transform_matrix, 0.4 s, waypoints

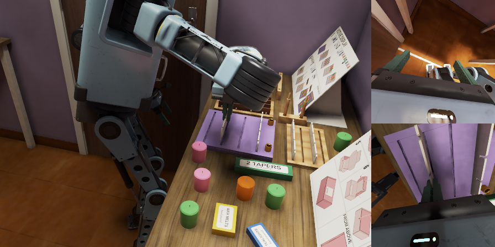R 302 -188 870, 1 -1 -100, 91 -42 1, 3. L 138 196 638, 52 -16 -84, -18 -98 7, 110. Base. Camera 4 -1076 1447, 14 82 -55, 99 -15 3
right matrix: 0.418 0.909 0.005 0.302 0.909 -0.418 -0.006 -0.188 -0.003 0.007 -1.000 0.870; gripper: 0.003
left matrix: 0.834 -0.183 0.521 0.138 -0.115 -0.980 -0.160 0.196 0.540 0.073 -0.839 0.638; gripper: 0.110
base: 0.000 0.000 0.000

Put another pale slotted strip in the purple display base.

right matrix: 0.410 0.912 0.001 0.303 0.912 -0.410 0.002 -0.188 0.002 0.000 -1.000 0.866; gripper: 0.000
left matrix: 0.834 -0.183 0.521 0.138 -0.115 -0.980 -0.160 0.196 0.540 0.073 -0.838 0.638
